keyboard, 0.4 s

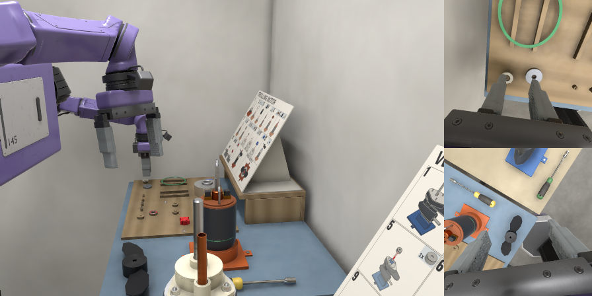R -163 200 686, 13 98 -12, -66 0 -75, 94. L -290 471 1397, 1 100 0, 14 -1 -99, 38. Base. Camera 535, 0 26 97, 100 0 0

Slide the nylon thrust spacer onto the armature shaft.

L> a3 f1 w8
